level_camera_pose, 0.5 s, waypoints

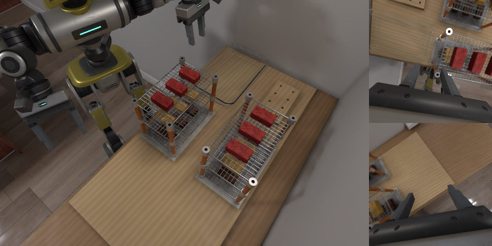R -324 525 287, 25 86 -44, -87 -1 -50, 80. L 35 494 653, 15 98 -12, -62 -1 -79, 48. Base. Camera 828, -1 85 53, 100 1 0
R419631322525586456413499450080 L509624413515598488438499421048 B500500500

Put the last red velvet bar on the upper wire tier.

R419631322525587457414499449080 L511622423520597485439500421080
